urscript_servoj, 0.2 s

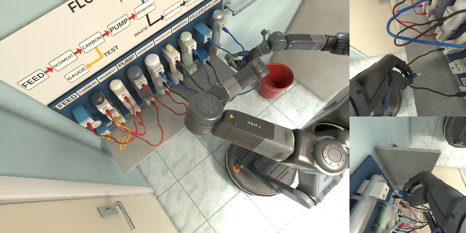R joints 38 36 -54 102 -117 42 -2, 519 -22 140, 62 78 5, -11 15 -98, 6, tips 15 36 124, 24 57 126, 5 57 125, -10 43 55, -22 42 51. L joints 102 33 -113 124 -110 95 21, 417 162 182, 50 -21 -84, 11 -95 31, 7, tips 15 -35 125, 23 -58 126, 6 -56 126, -10 -43 56, -22 -42 51. Torso joints 378. Base. Camera 151 533 972, 35 -15 -92, -63 -77 -11
servoj([0.6694, 0.6264, -0.9356, 1.7759, -2.0467, 0.7253, -0.0270]) # right
rq_move(238) # right
set_thumb([0.015, 0.036, 0.124]) # right
set_index([0.024, 0.057, 0.126]) # right
set_middle([0.005, 0.057, 0.125]) # right
set_ring([-0.010, 0.043, 0.055]) # right
set_little([-0.022, 0.042, 0.051]) # right
servoj([1.7824, 0.5766, -1.9680, 2.1561, -1.9249, 1.6632, 0.3693]) # left
rq_move(238) # left
set_thumb([0.015, -0.035, 0.125]) # left
set_index([0.023, -0.058, 0.126]) # left
set_middle([0.006, -0.056, 0.126]) # left
set_ring([-0.010, -0.043, 0.056]) # left
set_little([-0.022, -0.042, 0.051]) # left
set_torso([0.378])
set_base([0.000, 0.000, 0.0000])

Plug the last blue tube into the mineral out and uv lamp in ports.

servoj([0.6765, 0.6205, -0.9358, 1.7561, -2.0333, 0.7248, -0.0415]) # right
rq_move(255) # right
set_thumb([0.017, 0.053, 0.118]) # right
set_index([0.022, 0.047, 0.122]) # right
set_middle([0.005, 0.049, 0.121]) # right
set_ring([-0.010, 0.044, 0.055]) # right
set_little([-0.021, 0.042, 0.051]) # right
servoj([1.7362, 0.5979, -1.9761, 2.0390, -2.0702, 1.5654, 0.2514]) # left
rq_move(255) # left
set_thumb([0.017, -0.052, 0.118]) # left
set_index([0.022, -0.049, 0.122]) # left
set_middle([0.005, -0.047, 0.121]) # left
set_ring([-0.010, -0.043, 0.055]) # left
set_little([-0.021, -0.041, 0.052]) # left
set_torso([0.379])
set_base([0.000, 0.000, -0.0001])
